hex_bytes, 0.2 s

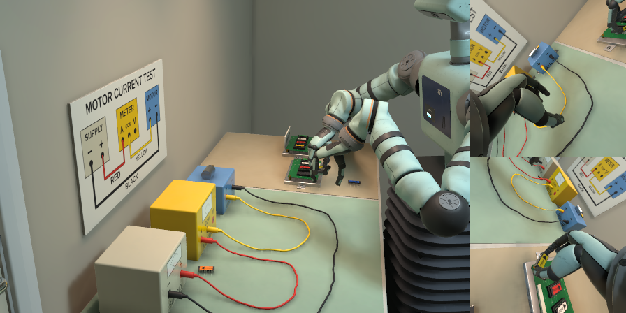R 247 572 1419, 0 100 0, -88 0 -47, 20, tips 13 17 105, 13 61 105, 5 38 53. L 229 516 1187, 0 100 0, 97 0 -26, 30, tips 13 -10 105, 13 -69 105, 5 -37 63. Base. Camera 638, 0 36 93, 100 0 0

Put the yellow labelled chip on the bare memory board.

7B88198078038089E7F23800800800800800800800800800800800800800800800A04800800800800800800800800800800800800
